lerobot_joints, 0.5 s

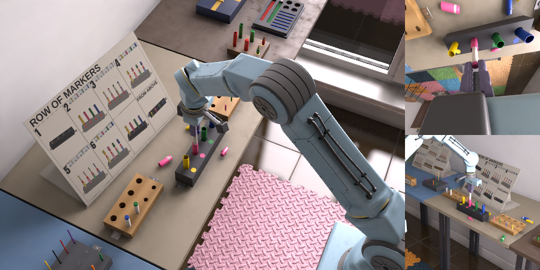R joints 7 45 -14 89 -1 57 -43, 610 -157 154, 0 1 -100, 1 -100 -1, 10. Torso joints 519. Base. Camera 220 579 1207, 27 -55 -79, -89 -45 0
{"j1.pos": 7.0, "j2.pos": 44.5, "j3.pos": -14.5, "j4.pos": 88.9, "j5.pos": -1.0, "j6.pos": 56.6, "j7.pos": -42.7, "grip.pos": 14, "t1.pos": 518.6, "forward.pos": 0.0, "left.pos": 0.0, "turn_left.pos": 0.0}

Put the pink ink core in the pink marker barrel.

{"j1.pos": 7.7, "j2.pos": 48.0, "j3.pos": -13.3, "j4.pos": 90.0, "j5.pos": 1.4, "j6.pos": 51.1, "j7.pos": -41.8, "grip.pos": 0, "t1.pos": 518.6, "forward.pos": 0.0, "left.pos": -0.1, "turn_left.pos": 0.0}
